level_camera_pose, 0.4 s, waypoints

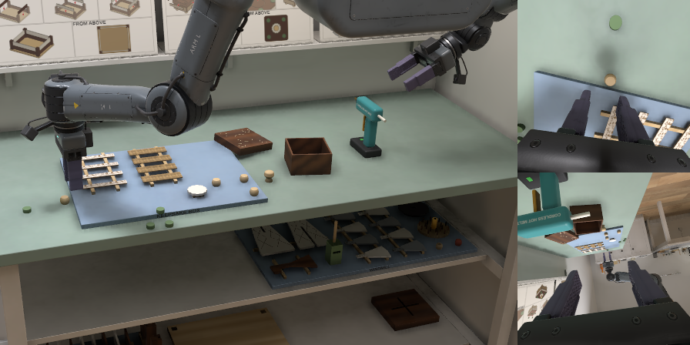R 368 621 1786, -82 49 -30, 34 0 -94, 70. L -379 792 1531, 1 100 -1, -41 2 91, 40. Base. Camera 1630, 2 44 90, 100 -4 0
R592655697418549470534500406070 L405698633501600499459502591040 B500500500

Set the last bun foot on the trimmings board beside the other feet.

L400700632500600500465500594040
